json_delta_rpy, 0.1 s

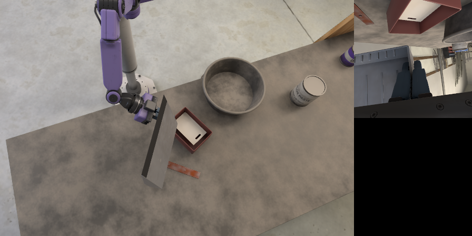R 627 40 1020, 52 74 -42, -83 56 -4, 7. Camera 899 -91 1848, -30 18 -94, 36 93 6

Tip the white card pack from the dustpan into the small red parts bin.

{"arm": {"position": {"x": -3.8, "y": -3.9, "z": -0.4}, "grip": 0.00}}
